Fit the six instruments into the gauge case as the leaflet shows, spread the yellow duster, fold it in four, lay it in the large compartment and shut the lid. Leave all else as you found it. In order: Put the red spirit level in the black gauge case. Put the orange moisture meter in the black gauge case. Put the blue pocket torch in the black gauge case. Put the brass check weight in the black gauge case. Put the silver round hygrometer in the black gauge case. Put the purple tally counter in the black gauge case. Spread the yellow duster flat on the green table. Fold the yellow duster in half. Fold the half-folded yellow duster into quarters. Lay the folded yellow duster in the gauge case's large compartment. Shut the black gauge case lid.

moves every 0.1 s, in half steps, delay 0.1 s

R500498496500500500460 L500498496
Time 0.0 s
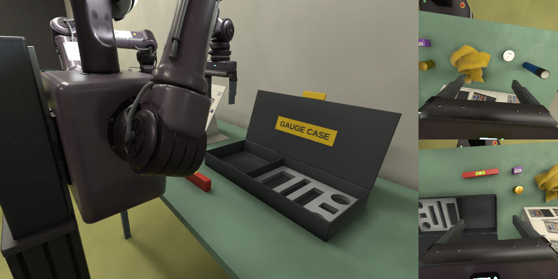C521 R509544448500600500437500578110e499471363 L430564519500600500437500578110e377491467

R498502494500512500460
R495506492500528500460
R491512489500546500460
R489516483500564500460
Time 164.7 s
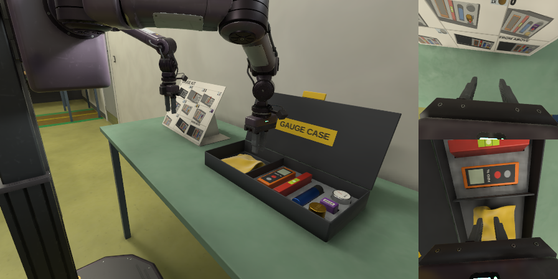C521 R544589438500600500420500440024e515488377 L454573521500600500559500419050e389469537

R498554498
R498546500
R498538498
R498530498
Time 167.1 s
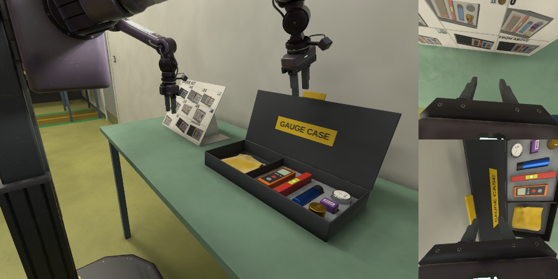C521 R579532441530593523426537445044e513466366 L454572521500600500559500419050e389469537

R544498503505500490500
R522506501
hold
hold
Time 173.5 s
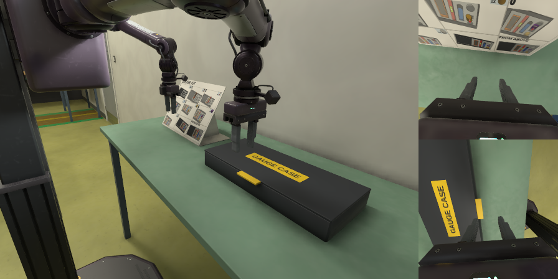C521 R523566395500600500420500440044e499482328 L454573521500600500559500419050e389469537

hold
hold
hold
hold
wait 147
done
